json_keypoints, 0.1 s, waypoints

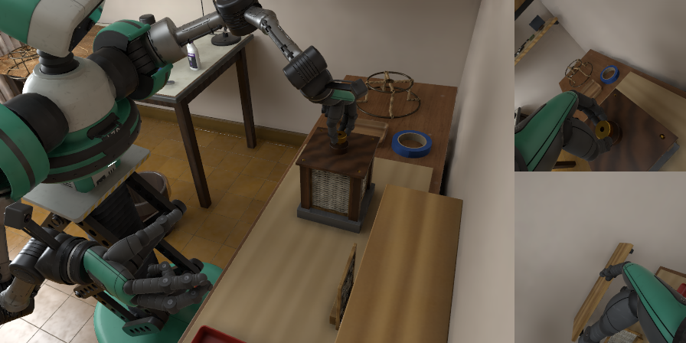R 509 -256 1144, 66 74 9, 75 -66 -10, 96, tips 15 -12 123, 23 106 124, 6 106 125, -10 40 67, -22 39 60. L 584 219 1031, 2 -2 -100, -26 -96 1, 25, tips 15 -26 124, 24 -66 125, 6 -66 125, -10 -43 56, -22 -42 51. Base. Camera 771 -498 1533, -39 67 -63, 90 43 -10
{"right": {"points": [429.9, -345.5, 1133.2, 466.0, -218.3, 1149.3, 552.8, -294.3, 1137.7], "thumb": [15.1, -12.3, 123.0], "index": [23.2, 105.5, 124.3], "middle": [6.1, 106.3, 125.3], "ring": [-9.7, 39.8, 66.7], "little": [-21.7, 39.3, 60.1]}, "left": {"points": [582.3, 220.9, 1151.3, 578.3, 197.2, 1031.6, 590.3, 240.9, 1031.1], "thumb": [15.1, -25.5, 124.3], "index": [23.5, -65.6, 125.1], "middle": [5.8, -66.1, 125.1], "ring": [-10.0, -42.6, 56.3], "little": [-21.8, -41.8, 51.2]}, "base": [0.0, 0.0, 0.000]}

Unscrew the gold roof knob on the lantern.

{"right": {"points": [429.8, -345.6, 1133.6, 465.7, -218.3, 1149.8, 552.7, -294.2, 1138.3], "thumb": [14.9, -12.0, 123.1], "index": [23.1, 105.6, 124.2], "middle": [5.9, 106.3, 125.3], "ring": [-9.7, 39.8, 66.5], "little": [-21.3, 40.0, 60.8]}, "left": {"points": [583.8, 219.5, 1149.5, 585.0, 204.0, 1029.6, 583.4, 233.9, 1029.5], "thumb": [17.0, -30.8, 123.3], "index": [22.9, -62.7, 124.3], "middle": [5.8, -62.4, 124.2], "ring": [-10.0, -42.6, 57.0], "little": [-20.9, -40.8, 52.0]}, "base": [0.4, 0.0, -0.001]}
